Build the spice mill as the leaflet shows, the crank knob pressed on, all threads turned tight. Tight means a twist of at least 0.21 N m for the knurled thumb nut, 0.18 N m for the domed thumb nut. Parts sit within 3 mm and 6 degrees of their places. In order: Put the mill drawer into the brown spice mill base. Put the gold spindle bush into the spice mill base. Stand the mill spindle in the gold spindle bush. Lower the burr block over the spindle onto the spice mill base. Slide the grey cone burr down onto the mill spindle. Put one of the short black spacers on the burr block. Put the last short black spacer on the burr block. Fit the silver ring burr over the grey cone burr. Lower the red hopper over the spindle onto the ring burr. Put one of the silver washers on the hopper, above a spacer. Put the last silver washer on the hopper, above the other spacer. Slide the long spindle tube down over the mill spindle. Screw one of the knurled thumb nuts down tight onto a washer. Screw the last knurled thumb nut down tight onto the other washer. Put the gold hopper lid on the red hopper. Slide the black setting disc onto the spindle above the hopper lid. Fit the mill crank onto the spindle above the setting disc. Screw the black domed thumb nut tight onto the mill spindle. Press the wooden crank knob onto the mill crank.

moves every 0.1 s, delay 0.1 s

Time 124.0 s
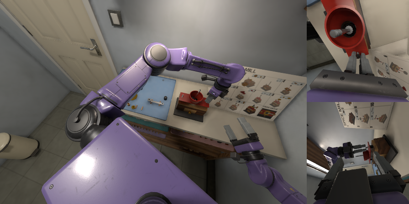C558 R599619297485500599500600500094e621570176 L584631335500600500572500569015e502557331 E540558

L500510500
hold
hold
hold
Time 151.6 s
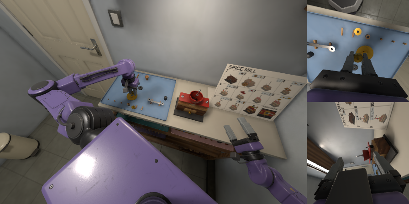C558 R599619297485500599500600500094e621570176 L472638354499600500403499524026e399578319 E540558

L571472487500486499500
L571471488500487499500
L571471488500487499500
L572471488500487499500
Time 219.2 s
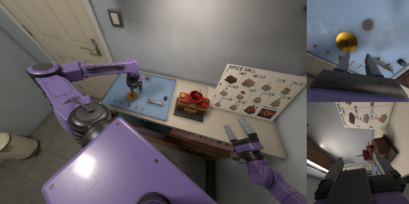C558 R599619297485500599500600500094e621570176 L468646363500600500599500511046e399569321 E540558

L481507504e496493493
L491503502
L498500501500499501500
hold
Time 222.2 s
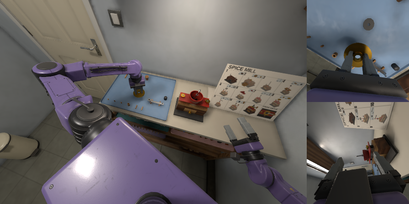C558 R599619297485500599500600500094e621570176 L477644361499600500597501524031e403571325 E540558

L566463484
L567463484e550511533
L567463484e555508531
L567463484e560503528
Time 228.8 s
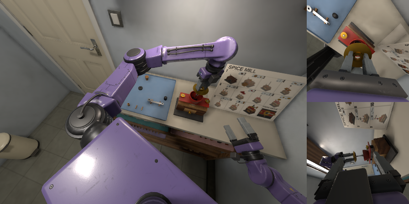C558 R599619297485500599500600500094e621571176 L565609341500600500597500523031e483568343 E540558

L499525500e497517501
Re500500500 L499531500e499521500
L500531500e499522499
L500526500
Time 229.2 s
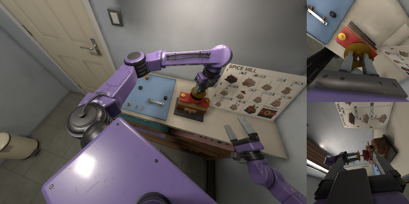C558 R599619297485500599500600500094e621571175 L565617341500600500597500523031e482573344 E540558

L500519499
L499512499
hold
hold
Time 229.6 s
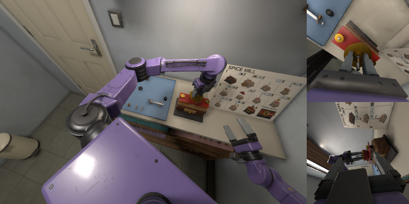C558 R599620297485500599500600500094e621571176 L565625340500600500597500523031e482579343 E540558

hold
L500501500500500500510
L500501500500500500508
hold
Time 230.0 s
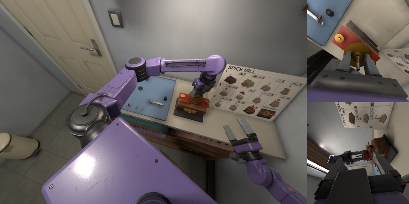C558 R599620297485500599500600500094e621571176 L565625341500600500597500523041e481579343 E540558

hold
L500497500
L500491500
L500479500
L500465500e502480501
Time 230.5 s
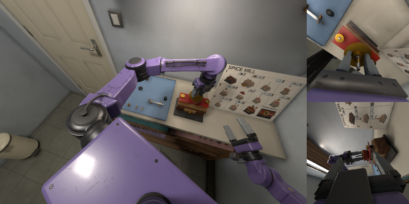C558 R599620297485500599500600500094e621571176 L565624340500600500597500523039e481578343 E540558

L499455500e503477501
L498450501
L492458504500499500500
L481473510500497500500
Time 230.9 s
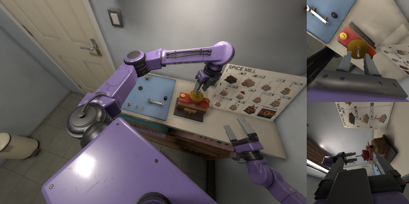C558 R599619297485500599500600500094e621571176 L565610341500600500597500523039e482570344 E540558

L466495517500494500500
L453514524500492500500e453511513
L444527528500491500500e445518512
L441533529500490501500e441520508
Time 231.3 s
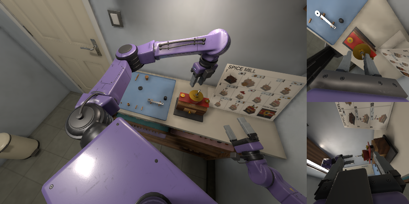C558 R599620297485500599500600500094e621571176 L553607347501600501595499530039e468569347 E540558

L440534530500490501503e439520503
L440534529499490501500
L440534529499490501500
L439534530500490501500
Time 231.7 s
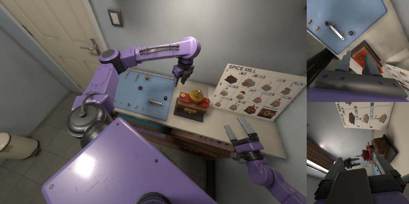C558 R599619297485500599500600500094e621570175 L535616355501600500592499540042e452574348 E540558

L439534530500490501505e446512487
L440534530500490500500
L440534529500491500503
L440534530500491500500
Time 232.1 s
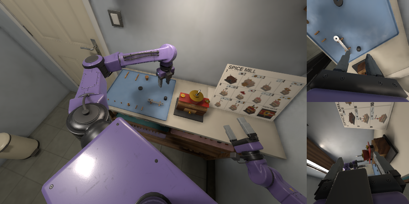C558 R599620297485500599500600500094e621571176 L512630367500600500586500552050e429578342 E540558

L440534530500490501500
L440534530500490501500
L441534529500490500500
L442533528500491500500
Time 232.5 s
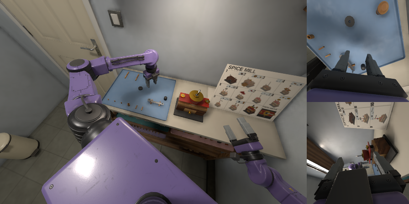C558 R599620297485500599500600500094e621571176 L494641376500600500580500560050e420578338 E540558

L450528524500492500503
L462520518500494500500
L477512512501496500500
L488506506
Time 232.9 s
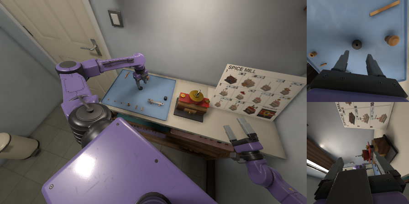C558 R599620297485500599500600500094e621571176 L477651384500600499574500568053e413576333 E540558

hold
hold
hold
L500507500
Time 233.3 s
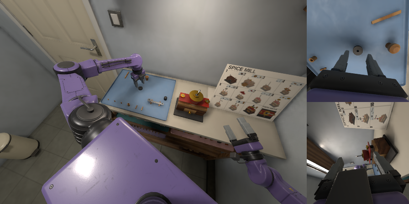C558 R599620297485500599500600500094e621571176 L473652386500600500573500569053e412576333 E540558

L500514500
L500524500
L500528501e506511503
L500525500
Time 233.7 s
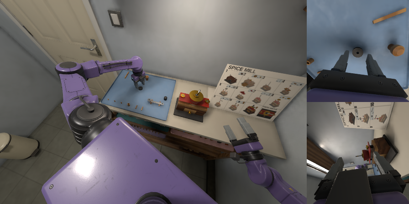C558 R599620297485500599500600500094e621571176 L473657386500600500573500569053e412577333 E540558

L500518500
L500509500
hold
hold
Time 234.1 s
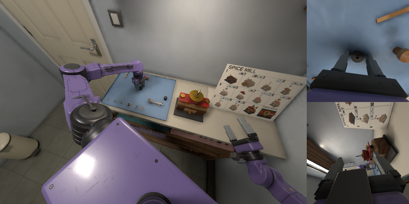C558 R599620297485500599500600500094e621571176 L473663386500600500573500569053e414579334 E540558

L500500500500500501460
L500500500500500501460
L500499500500500500460
L500500500500500500490
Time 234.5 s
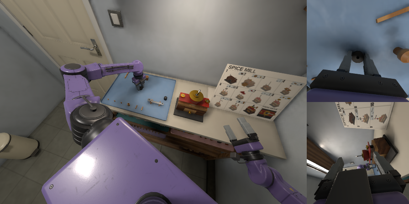C558 R599620297485500599500600500094e621571176 L473663386500600500573500569037e414580334 E540558

L500499500500500500490
L501494500500500500490
L503487498
L512476494
L523469488
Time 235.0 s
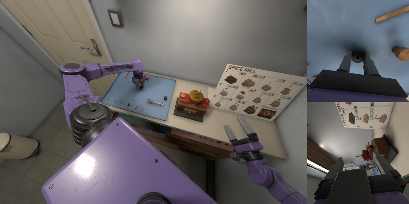C558 R599620297485500599500600500094e621571175 L474661385500600500573500569037e414579334 E540558

L538464481
L549464475
L556465472
L558466471e528505516
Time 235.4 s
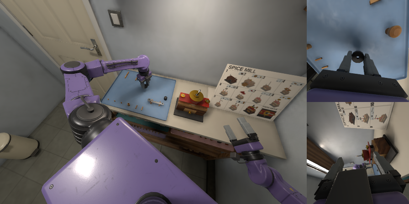C558 R599620297485500599500600500094e621571176 L487649379500600500572500569037e416578335 E540558

L559466471
L559466470
L559466471
L559466470e544498516
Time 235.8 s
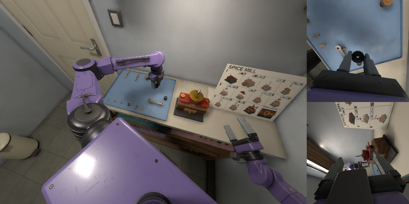C558 R599619297485500599500600500094e621571175 L507637369500600500572500569037e426579341 E540558

L559466471
L559466470
L559466471
L559466470e555487506
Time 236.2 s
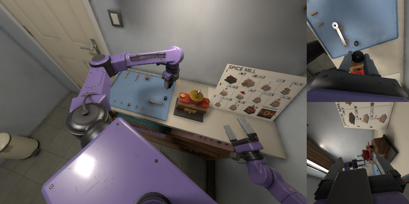C558 R599620297485500599500600500094e621571176 L527626359500600500573500569037e442577346 E540558

L558466471
L558466470
L558466471e559479493
Re500501499 L556468471e557480489
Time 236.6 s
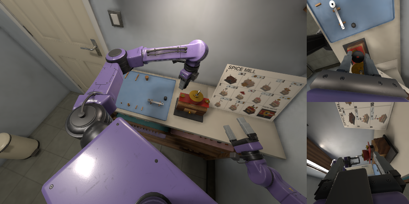C558 R599620297485500599500600500094e621571176 L547615349499600500573501569037e462572348 E540558

L549476475e550485487
L539486479e538492488
L525499487e523499492
Re500500500 L512505494
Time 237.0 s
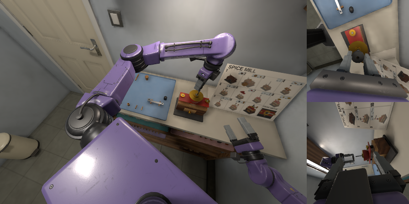C558 R599619297485500599500600500094e621570176 L563606341499600500573501569037e480565344 E540558

L504506499
hold
L500501500
hold
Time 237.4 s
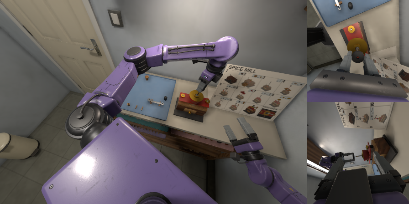C558 R599620297485500599500600500094e621570176 L566608340500600500573500569037e483567343 E540558

hold
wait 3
L500501500
L499502500
L499504500
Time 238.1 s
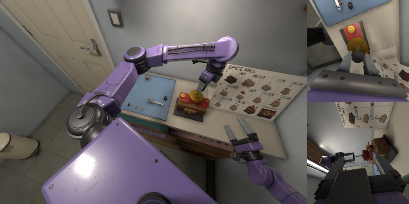C558 R599620297485500599500600500094e621570176 L566609340500600500573500569037e483567343 E540558

L499504500
L499505500
L499505500
L499505500
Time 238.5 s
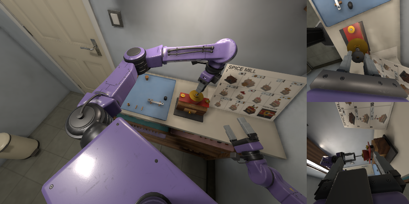C558 R599620297485500599500600500094e621570176 L565610340500600500573500569037e483568343 E540558

L500505500
L500504500
hold
hold
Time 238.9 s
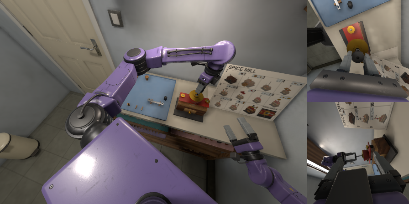C558 R599620297485500599500600500094e621570176 L565612340500600500573500569037e482568343 E540558

hold
L500506499
L500513499
L499522500
L499526500
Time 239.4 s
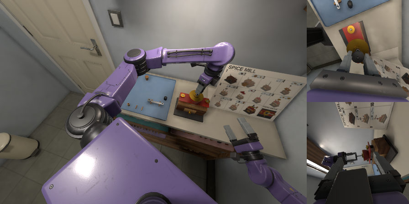C558 R599620297485500599500600500094e621570176 L565614340500600500573500569037e482569343 E540558

L499523500
L500517500
hold
L500503500
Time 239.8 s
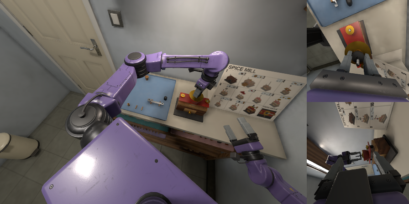C558 R599620297485500599500600500094e621570176 L565622340500600500573500569037e482573343 E540558

hold
hold
L500500500500500500510
L500500500500500500508
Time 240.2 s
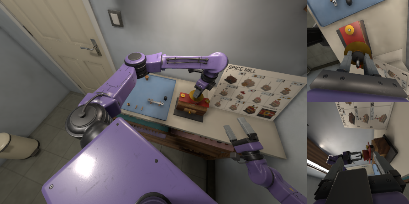C558 R599620297485500599500600500094e621570176 L565622340500600500573500569037e482573344 E540558

hold
hold
L500496500e499501500
L500490500e500497500
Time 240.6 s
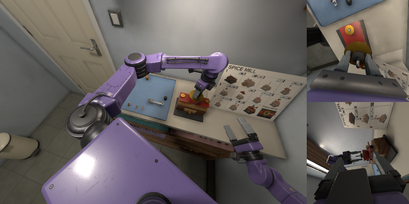C558 R599620297485500599500600500094e621570176 L565622340500600500573500569045e482573344 E540558

L500478500e501491500
L500463500e503481499
L498453500e501474499
L496450500500499500500e499471499
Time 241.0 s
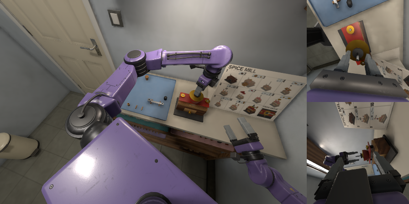C558 R599619297485500599500600500094e621570175 L565614340500600500573500569045e482571343 E540558

L487463502500497500500e491477502
L474485504500494500500e477489507
L459511507500490500500e461504512
L447531510499488500500e445517514
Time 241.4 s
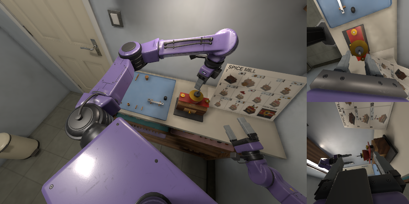C558 R599619297485500599500600500094e621570176 L560603341500600500570500572045e479563344 E540558

L439544511499486500496e438523512
L437549511499486501500e435523507
Re501501500 L436551510500485501494e435523501
L437551510500485501500e435523495
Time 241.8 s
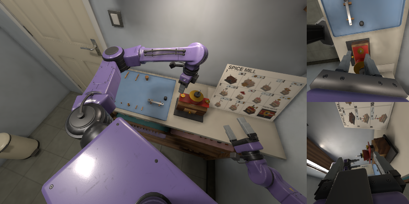C558 R599620297485500599500600500094e621570176 L540617345500600500557500582034e459569348 E540558

L437550510500485501495
L436549511500486500500
L437549511500486500500
L439547510500487500500
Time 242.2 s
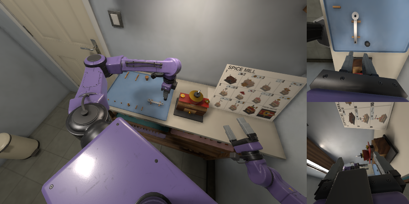C558 R599620297485500599500600500094e621570176 L518635348500600500542500591029e437577345 E540558

L448541508500488501500
L461530506500491501500
L476519504500494500500
L488510502
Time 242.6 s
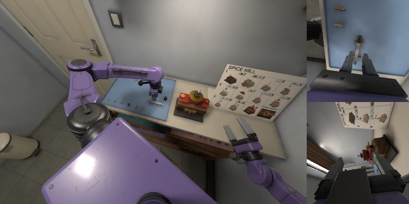C558 R599620297485500599500600500094e621570176 L502648351500600500529500596029e421578339 E540558

L495504501
hold
hold
hold
L500506500
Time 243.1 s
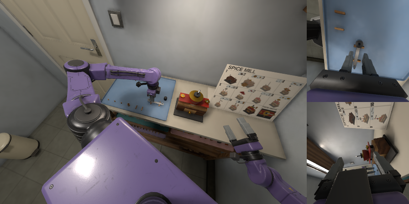C558 R599620297485500599500600500094e621570176 L499650351500600500528500596029e418577337 E540558

L500513500e503506501
L499524500e504510501
L499529500500501501500
L499525500
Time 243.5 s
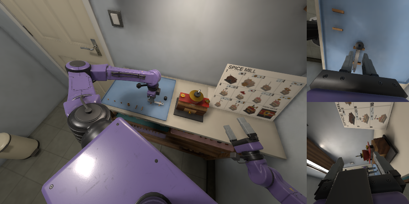C558 R599620297485500599500600500094e621570176 L499655351500600500528500596029e419578337 E540558

L499517500
L500509500
L500504499500500500471
hold
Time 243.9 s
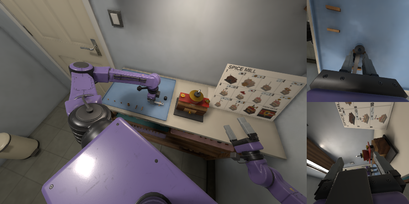C558 R599619297485500599500600500094e621570176 L499661351499600500529500596029e420581338 E540558

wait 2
L500499500
L500493500
L500484500
L500469500
